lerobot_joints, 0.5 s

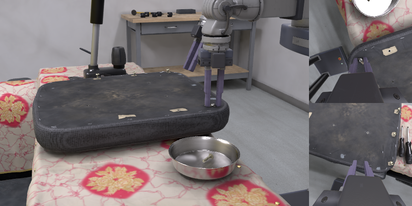R joints -12 21 25 0 -62 0, 596 -54 112, 46 10 -88, 21 -98 0, 22. L joints 6 94 94 0 -90 72, 637 228 84, 0 0 -100, 98 -21 0, 18. Torso joints 693. Camera 1019 1029 378, -25 -91 -32, -96 27 -1
{"right_j1.pos": -11.9, "right_j2.pos": 20.8, "right_j3.pos": 24.7, "right_j4.pos": 0.1, "right_j5.pos": -61.8, "right_j6.pos": -0.2, "right_grip.pos": 28, "left_j1.pos": 5.6, "left_j2.pos": 94.4, "left_j3.pos": 94.4, "left_j4.pos": 0.0, "left_j5.pos": -89.7, "left_j6.pos": 72.3, "left_grip.pos": 22, "t1.pos": 692.9}

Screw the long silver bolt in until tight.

{"right_j1.pos": -11.9, "right_j2.pos": 20.8, "right_j3.pos": 24.7, "right_j4.pos": 0.1, "right_j5.pos": -61.9, "right_j6.pos": -0.2, "right_grip.pos": 28, "left_j1.pos": 5.6, "left_j2.pos": 95.0, "left_j3.pos": 95.0, "left_j4.pos": 0.1, "left_j5.pos": -89.9, "left_j6.pos": 137.2, "left_grip.pos": 22, "t1.pos": 692.9}
